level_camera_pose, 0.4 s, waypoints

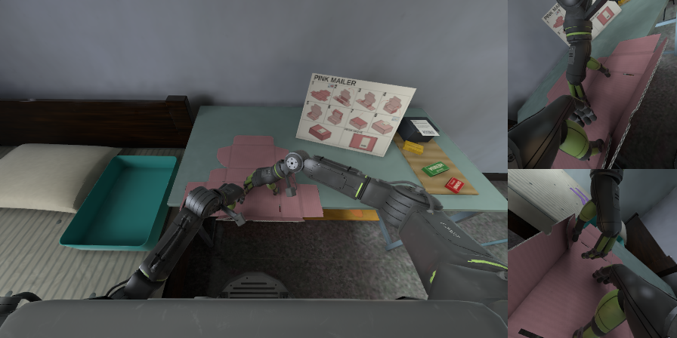R 28 637 370, -3 100 2, -100 -3 8, 96, tips 15 -11 122, 21 105 124, 4 102 125, -13 107 122, -28 104 102. L -65 615 297, 0 100 0, -51 0 -86, 35, tips 15 -22 125, 21 -72 126, 4 -72 126, -12 -73 122, -27 -75 109. Base. Head 0 53. Camera 1432, 0 79 61, 100 0 0
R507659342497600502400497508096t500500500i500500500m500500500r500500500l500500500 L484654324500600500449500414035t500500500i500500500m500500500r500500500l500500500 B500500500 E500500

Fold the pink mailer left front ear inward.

R509663341502600500400502508082t499503501i500499500m502489503 L480639328502600498450499413039t499502500m500499500
